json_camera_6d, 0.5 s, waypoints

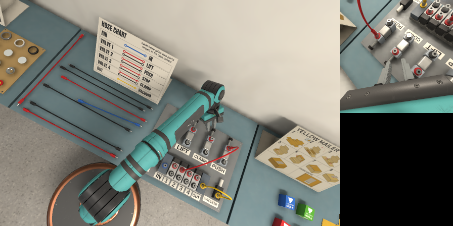R 209 71 904, 12 73 68, -88 40 -26, 27. Base. Camera 961, 17 -30 -94
{"arm": {"position": [0.209, 0.071, 0.904], "rotation": [0.460, 0.563, -0.687, -0.879, 0.397, -0.264], "gripper": 0.027}, "base": [0.000, 0.000, 0.000]}

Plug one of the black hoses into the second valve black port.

{"arm": {"position": [0.065, 0.048, 0.870], "rotation": [-0.173, 0.729, -0.662, -0.963, 0.017, 0.271], "gripper": 0.027}, "base": [0.000, 0.000, 0.000]}
